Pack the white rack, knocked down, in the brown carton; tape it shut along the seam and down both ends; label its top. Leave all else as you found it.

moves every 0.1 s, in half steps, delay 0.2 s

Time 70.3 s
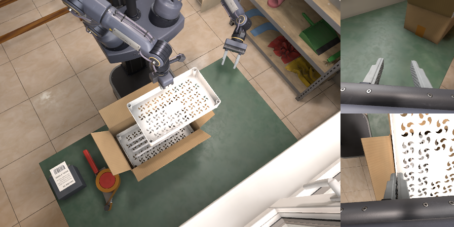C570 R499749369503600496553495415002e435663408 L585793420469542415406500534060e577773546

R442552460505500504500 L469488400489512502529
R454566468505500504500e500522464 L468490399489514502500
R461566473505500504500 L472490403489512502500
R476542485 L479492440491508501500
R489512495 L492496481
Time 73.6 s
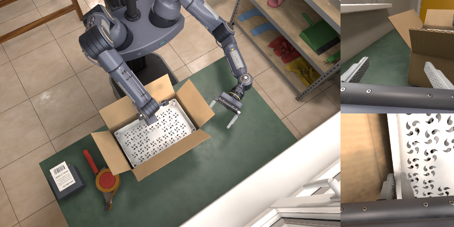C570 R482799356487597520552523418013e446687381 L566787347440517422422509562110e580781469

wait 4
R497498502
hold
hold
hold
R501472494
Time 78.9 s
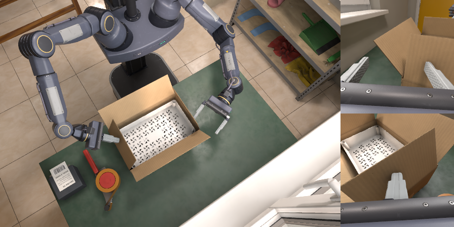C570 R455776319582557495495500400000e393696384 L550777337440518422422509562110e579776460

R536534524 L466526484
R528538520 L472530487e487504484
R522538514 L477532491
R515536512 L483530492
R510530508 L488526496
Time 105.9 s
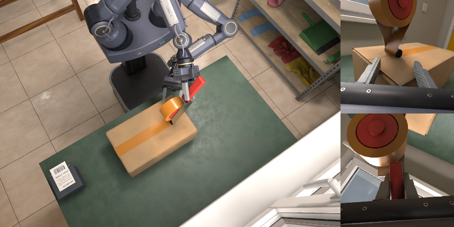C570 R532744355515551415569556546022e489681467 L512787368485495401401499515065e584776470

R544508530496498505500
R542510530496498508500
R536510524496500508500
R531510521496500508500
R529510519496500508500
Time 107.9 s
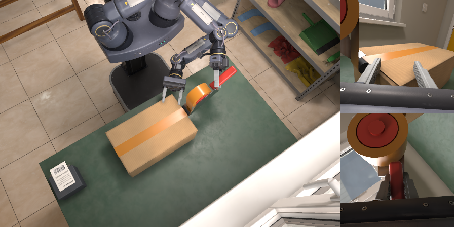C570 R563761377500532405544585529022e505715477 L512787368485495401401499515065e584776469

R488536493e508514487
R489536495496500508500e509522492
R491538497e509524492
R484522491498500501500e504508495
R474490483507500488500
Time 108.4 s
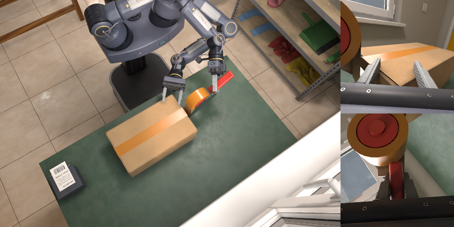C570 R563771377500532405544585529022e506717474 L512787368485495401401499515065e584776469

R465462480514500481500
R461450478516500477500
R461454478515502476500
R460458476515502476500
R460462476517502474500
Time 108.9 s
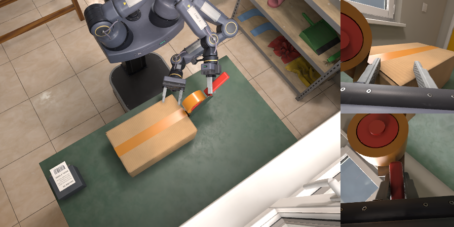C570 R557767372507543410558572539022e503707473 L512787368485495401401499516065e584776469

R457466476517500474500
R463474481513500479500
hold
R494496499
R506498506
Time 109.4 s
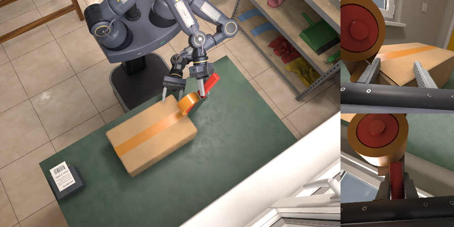C570 R549759367518553417572550548022e495690469 L512787368484495401401499516065e584776469

R515496512
R521494517
R525492519500500500500
R528492520
R524492518
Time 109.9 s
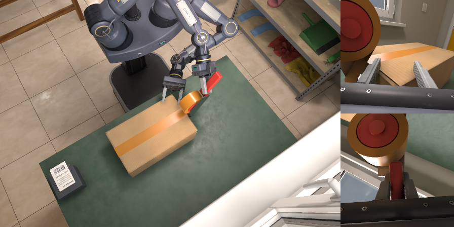C570 R552759369517553417572551547022e495691469 L512787368484495401401499516065e584776469

R511494509
hold
hold
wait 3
R493498497
hold
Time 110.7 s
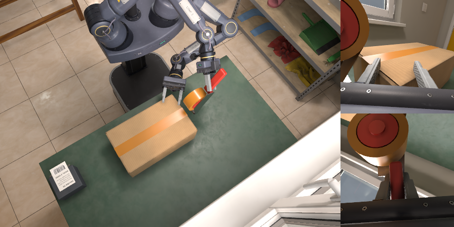C570 R556758372518553417572550548022e496691469 L512787368484495401401499516065e584776469

hold
hold
R505452504501500497500
R513414508504502492500
R521420510512506482500
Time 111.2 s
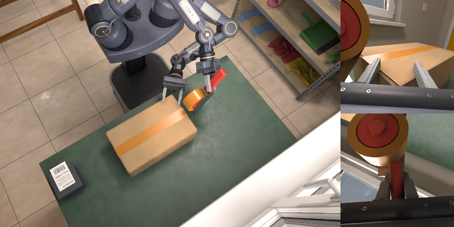C570 R556758372518553417572550548022e496691469 L512787368484495401401499516065e584776469

R521454506517510474500
R507476496516514470500
R484480491514516471500
R457480483514520471500
R435478474513522472500
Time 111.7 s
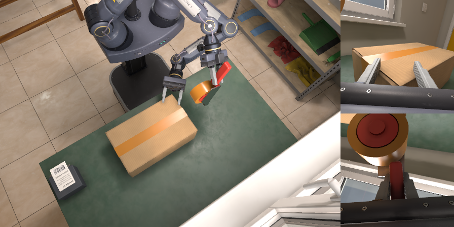C570 R560743372523560423585527546022e489681463 L512787368484495401401499516065e584776469

R417480466512524475500
R405482465511528476500
R397482461511530476500
R391480460511530476500
R390480458511530476500
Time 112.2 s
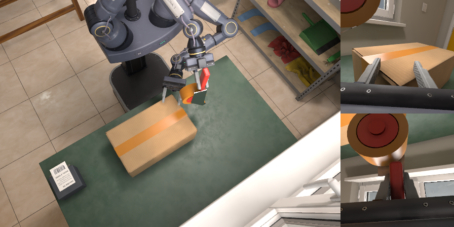C570 R541739364521563425596500528022e480672461 L512787368484495401401499516065e584776470

R391482460509530477500
R391484460509528477500
R391482460511528476500
R391482460511530476500
R390482458511530476500
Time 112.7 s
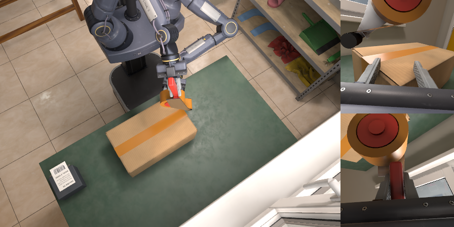C570 R513735353516566427597477501022e468664458 L512787368484495401401499516065e584776470

R394482460511528476500
R391482460511530476500
R394482460511530476500
R396484459509530474500
R396488456509528474500
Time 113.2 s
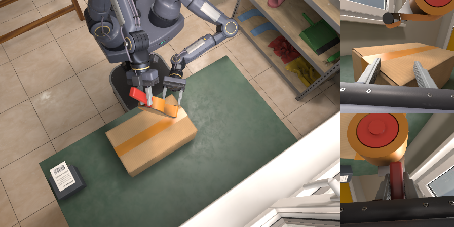C570 R485730342512570430586458472022e452657449 L512787368484495401401499516065e584775470

R401492456509528474500
R407500454509530474500
R413508450508530476500
R417516445508528476500
R422524441508528476500 L497508499
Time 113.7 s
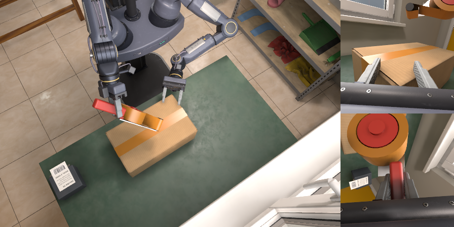C570 R459730329510574434564444447022e437654439 L512787368484495401401499516065e584775470

R426532436507530474500 L497490499
R433538436505528475500 L494468499502502496460
R437544434505528475500 L489454495501512497460
R440546435505528475500 L483462492503526498460e521450498
R441550436505530475500 L476472489503534498500
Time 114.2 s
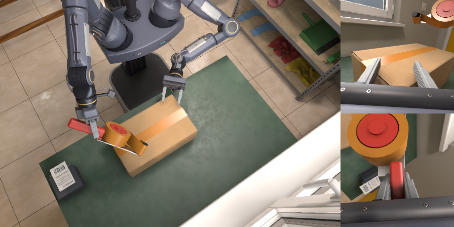C570 R439739312509576436534437430022e431658422 L511783368483497402402500517065e585772468

R441554441504530473500 L475480488503536498500
R440558453506528472500 L474482491503536498460
R437560467506526472500 L476484492505536497460
R435566481504526471500 L476486489508536494500
R436570494504526471500 L474488486512534492500
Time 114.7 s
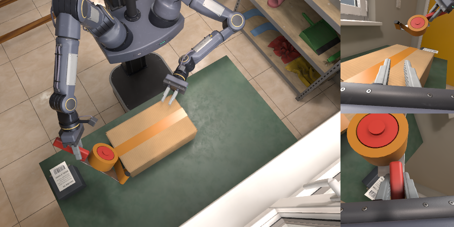C570 R422754296510577437499437422022e428667401 L505777364454501411411501546025e589762468

R434574513506524469500e450538464 L471492486514532488500
R434578527505524468500 L470494484518526483500
R436576538503522469500 L472496483522520478500
R438574544504522471500 L473498482522516476500
R451574542508522468500 L475500481523512473500
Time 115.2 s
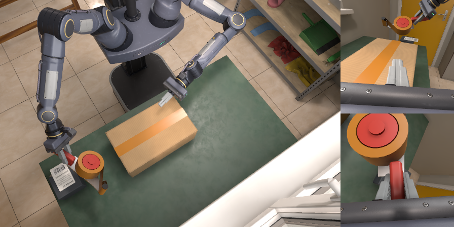C570 R405773297516577438465446424022e415677391 L498775359432518428427501569000e588757462

R471570532508522468500 L478502481523512473500
R493568519511524469500 L478500481523512473500e450402447
R516562506512524471500 L479502483524510474500
R545552489512522471500 L479498483523510473500
R569546478514522471500 L480500484523512473500
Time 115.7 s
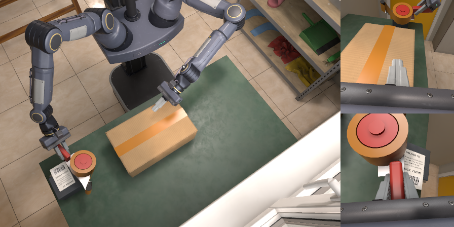C570 R395792304523576440439463430022e402687386 L492776354432545442436502577000e580728447

R589536467517520472500 L487500492515508483500
R595534463517520474500
R583542469512516478500 L502498503
R567554477509512482500
R533562488505508489500
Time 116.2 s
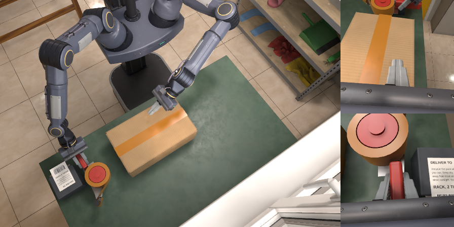C570 R416806296530579447419492442022e410697376 L488776351438564456442500581000e568717438

R512558497
R499546503
R499526503498500497526 L501498504500500500500
R501512502
R501502502498500497500
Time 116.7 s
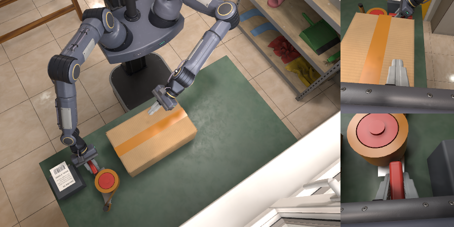C570 R422821293532580449416499445022e413710369 L488776351438564455442500581000e568717438

R498500504
hold
hold
hold
hold
hold
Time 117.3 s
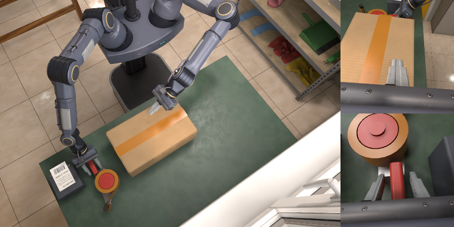C570 R422823293534579448416500446048e412712368 L488776351438564456442500581000e568717438

hold
hold
R503496505 L502498503
R504496507
hold
R501498502
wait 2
R493478514
R482452531500500500478e495454518
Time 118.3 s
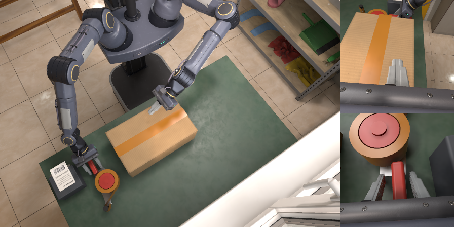C570 R423823293534579448416500446048e411712369 L488776351438564456442500581000e568717439

R469436540495496503500e483440528
R461438536488490508500e470444534 L501498504
R455450526480486513500e459462532
R456460513475482517500
R457466507472480519500
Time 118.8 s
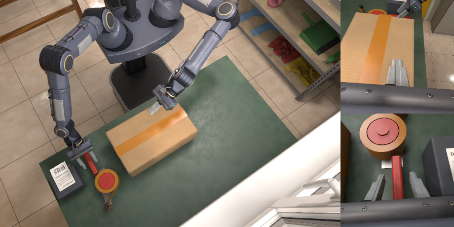C570 R417812300533577446418495443048e407701374 L488776351438564456442500581000e568717439

R457466504471480517500
R457468507471480517500
R457466504472480519500
R458470506472480519500
R461474507472482519500
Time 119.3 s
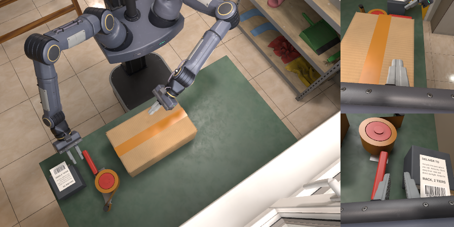C570 R406804301532569435430471435026e397696381 L488776351438564456442500581000e568717439

R461480507471484522500
R466486506470488523500
R471498507470490523500
R474506508470494523500
R478510507468496524500
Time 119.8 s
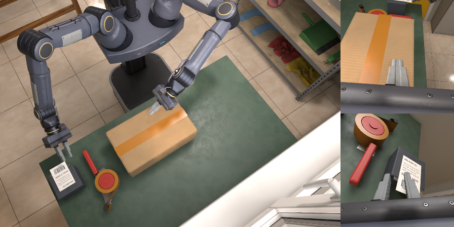C570 R395797302531554422450440438026e391697384 L488776351438564456442500581000e568717439

R479512509468496524500
R479514509468498524500
R479514509468498524500
R481514508469498526500
R481512508471498524500
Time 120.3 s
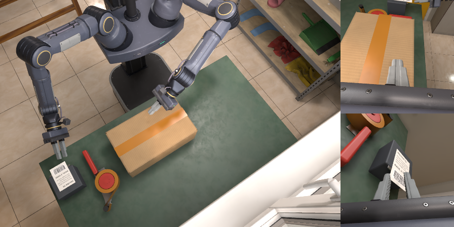C570 R389800304526538411466418454026e386706382 L488776351438564456442500581000e568717439

R482512509468498524500
R481512511468498524500
R481512511470498523500
R483512511470498523500
R489510509478498517500
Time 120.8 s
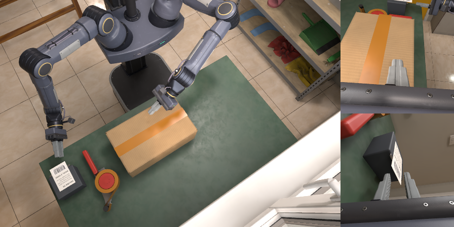C570 R383804306521514403489402483026e382720379 L488776351438564456442500581000e568717439

hold
hold
R506498477
R509498453
R511498452
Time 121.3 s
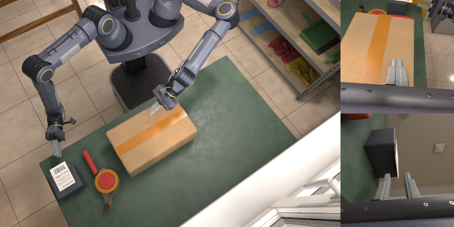C570 R380806307522502402500400498026e380729379 L488776351438564456442500581000e568717439

R510498464
R508498473
R505498475500500500474
R504498485
hold
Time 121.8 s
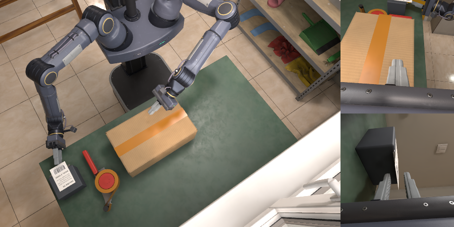C570 R383807296522502402500400498026e383732377 L488776351438564456442500581000e568717439

R501496502
hold
hold
hold
hold
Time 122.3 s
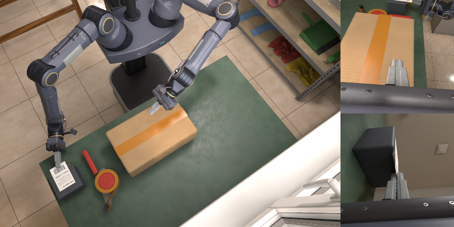C570 R383807294522502402500400498000e383732376 L488776351438564456442500581000e568717439

hold
R498488508
R498480516
R496474522
R496470522
R494460528
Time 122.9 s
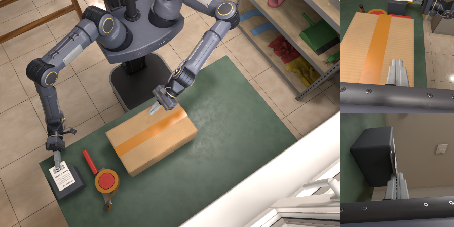C570 R383805295522502402500400498000e383730377 L488776351438564456442500581000e568717439

R493444533
R493436536e502442513
R494440535
R497462521
hold
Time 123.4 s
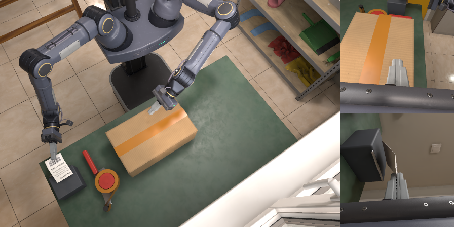C570 R381794302521502402500400498000e382718380 L488776351438564456442500581000e568717439

R501498502
hold
R503496505497496499500
R519490514497484499500
R533486524498472501500
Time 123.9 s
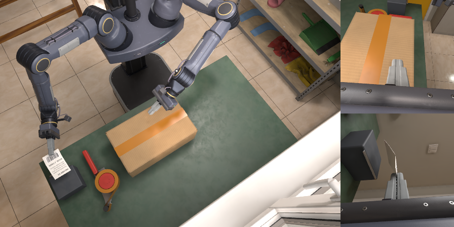C570 R381789305522502402500400498000e382713381 L488776351438564456442500581000e568717439

R542482530498464501500
R542482530498462501500
R540484531500462500500
R541484533500462500500
R542482534497462499500
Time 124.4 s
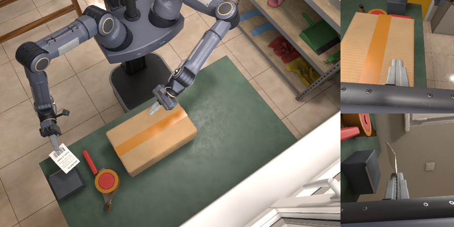C570 R389786310545501411501400500000e382712382 L488776351438564456442500581000e568717439

R544482533497462499500
R541484533498462501500
R541484533498462501500
R546484532498462501500
R549484530498462501500
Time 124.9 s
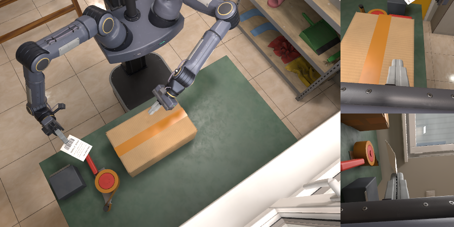C570 R399782318572500431501400501000e383712382 L488776351438564456442500581000e568717439

R554484524498462501500
R560486518499462503500
R567488513501462504500
R572488510501464504500e539502476
R575488508499464506500
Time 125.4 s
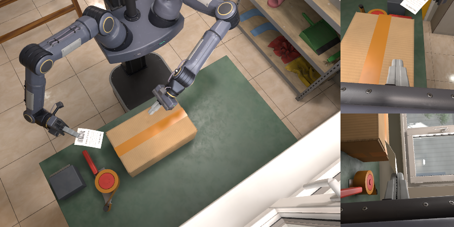C570 R413779325592501460502400502000e387712379 L488776351438564456442500581000e568717439

R577488507499462506500
R578490506501462504500
R577490504501462504500 L496500501
R577488504499462506500 L473508484
R573492504499466506500e532514483 L446520466
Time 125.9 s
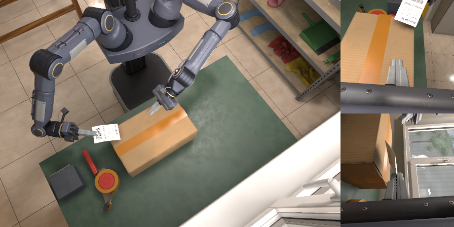C570 R432777326600506493506400503000e397712373 L488776351438564456442500581000e568717439

R562504507499472503500e523522484 L429524458
R544518509499480503500 L433524461
R530526509 L446524469
R518530509500496500500 L461528478
R510530508 L479528490
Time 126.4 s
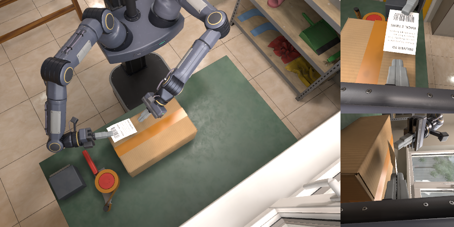C570 R448777327598509519508400505000e405716369 L477780343437564456442500582000e557721429

R507528507 L494524499
R506518506 L501512502
hold
R499498503 L499498503
hold
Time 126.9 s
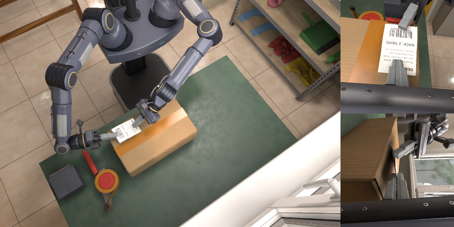C570 R452785328597509523508400505000e407722367 L470787339438564456442500581000e551727425

hold
hold
L501504502
R501498502500500500514 L501508502
hold
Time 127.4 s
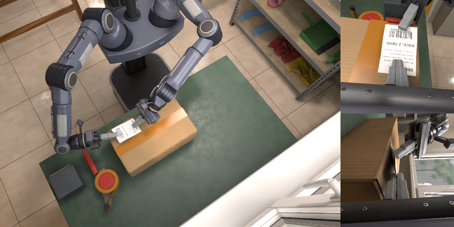C570 R452785328597509523508400505000e407722367 L469788339438564456442500581000e551727425

L501506504
hold
hold
hold
R499498503
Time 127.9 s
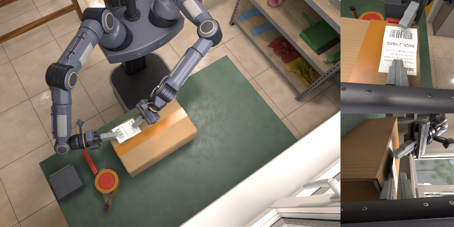C570 R452785328597509523508400505014e407722367 L469788339437564455442500581000e551727425

R491498497
R481496489
R474496486
R472496487500504500500
R464496490500512500500
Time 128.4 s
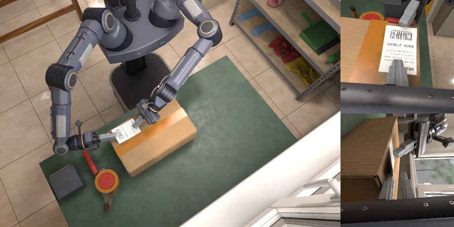C570 R450785327597509523509401505014e406723367 L470788339437564455442500581000e551727425

R454490492498522501500 L498506504
R450488493498526501500 L485506496
R453488495500526500500 L472506487
R469494497500518500500 L463506481
L465506480
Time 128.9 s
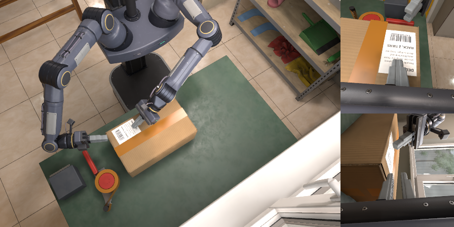C570 R440784323599510510510401505014e400721370 L468788338437564455442500581000e550728424

L465506480
L465506480
L463506481e450514483
L463506481e446510483
L463506481
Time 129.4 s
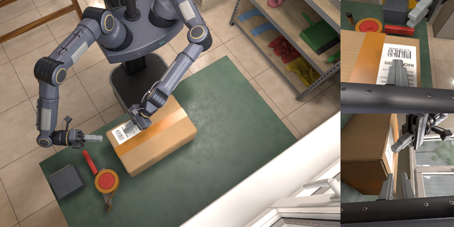C570 R436783323599510502510401504014e397719371 L459788332437564455442500581000e540731420

L467506483
L477506491
hold
hold
hold
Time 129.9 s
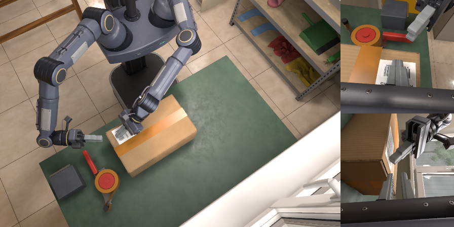C570 R436783323599510502510401504014e397719371 L451788326437564455442500581000e529733417

R469470508503512505540 L502484503
R437444513509522511540e485426532 L504462507502500499540
R420430520511528512540 L514438524500498500540
R424434519511528512540 L528436542498496501540
R421432519509530513540 L546434554498492501540
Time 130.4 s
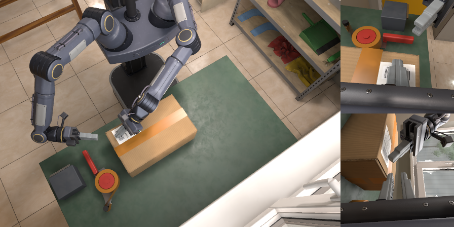C570 R429777324599514494514401499014e395711375 L451785326437564456442500581000e529731417

R423434518509528513540 L549436563498490501540
R418432518511528512540 L553434568498490501540
R426438516511526512540 L550438568500492500540
R455462511506516508533 L551438565501492502540e540416560
R484484506502506503500 L551436565499490503540e536416568
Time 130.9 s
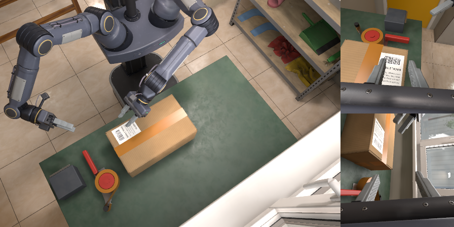C570 R411762327593525473522403487070e392690388 L460769338440563451437500577044e545709427

R499498503 L551436565498490501530
L547442563498492501500
L531460542
L511486517500498500500
hold
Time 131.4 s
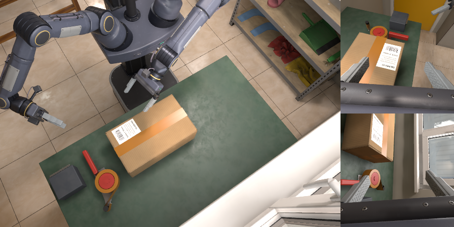C570 R402755329588531465525405480110e392686392 L475752357444562444430500571110e555688446

hold
hold
hold
hold
hold
